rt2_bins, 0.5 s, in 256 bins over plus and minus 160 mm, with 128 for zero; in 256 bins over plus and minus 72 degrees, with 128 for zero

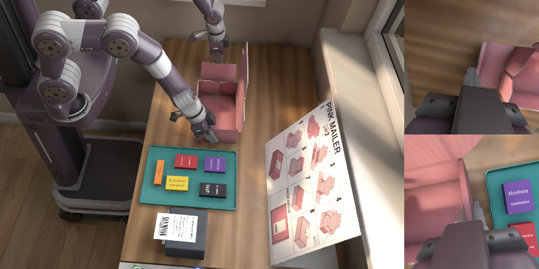R 512 -159 763, 47 -1 -88, -1 -100 1, 13. L 520 177 817, 14 4 -99, -2 -100 -4, 0. Base. Camera 472 -904 1766, 0 60 -80, 100 5 4

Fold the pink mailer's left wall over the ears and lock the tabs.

0 128 128 128 128 128 128 240 128 108 124 107 128 128 255 128 128 128
